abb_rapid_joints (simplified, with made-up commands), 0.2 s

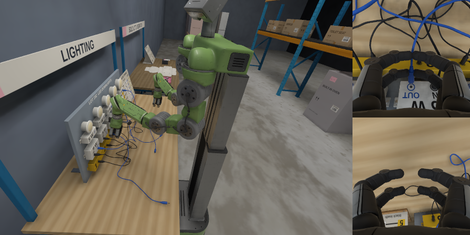R joints 57 -33 72 66 132 131 -4, 272 -485 918, 0 0 -100, 18 98 0, 22, tips 18 -19 131, 18 19 131, -18 19 131, -18 -20 131. L joints -32 -4 62 41 32 -112 -23, 506 -42 915, 14 0 -99, 1 100 0, 0, tips 19 8 131, 18 -5 132, -18 -10 130, -18 12 130. Torso joints 795. Base. Camera 189 811 1636, -6 -84 -54, -100 1 10
T_ROB_R: MoveAbsJ [56.5,-33.5,71.6,66.0,132.5,131.1,-3.9], v10, fine, tool0;
T_ROB_R: g_MoveTo 22.4;
T_ROB_R: Set_thumb [18.4,-19.2,130.8];
T_ROB_R: Set_index [18.4,19.2,130.7];
T_ROB_R: Set_middle [-18.4,18.9,130.9];
T_ROB_R: Set_ring [-18.4,-19.6,130.7];
T_ROB_L: MoveAbsJ [-31.5,-4.0,61.9,40.6,32.3,-111.9,-23.1], v10, fine, tool0;
T_ROB_L: g_MoveTo 0.0;
T_ROB_L: Set_thumb [18.9,7.7,131.5];
T_ROB_L: Set_index [18.4,-5.3,131.7];
T_ROB_L: Set_middle [-18.4,-10.4,129.6];
T_ROB_L: Set_ring [-18.4,11.6,129.6];
Set_torso [795.3];
Set_base [0.0,0.0,0.0];

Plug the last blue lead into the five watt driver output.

T_ROB_R: g_MoveTo 22.3;
T_ROB_R: Set_thumb [18.4,-19.5,130.6];
T_ROB_R: Set_index [18.4,19.4,130.7];
T_ROB_R: Set_middle [-18.4,19.5,130.8];
T_ROB_R: Set_ring [-18.4,-19.5,130.9];
T_ROB_L: MoveAbsJ [-31.2,-3.0,61.5,40.0,32.2,-111.7,-23.4], v30, fine, tool0;
T_ROB_L: Set_thumb [18.8,-7.4,119.3];
T_ROB_L: Set_index [18.4,19.3,112.4];
T_ROB_L: Set_middle [-18.4,10.0,115.9];
T_ROB_L: Set_ring [-18.4,-9.8,114.9];
Set_base [0.2,0.0,0.0];
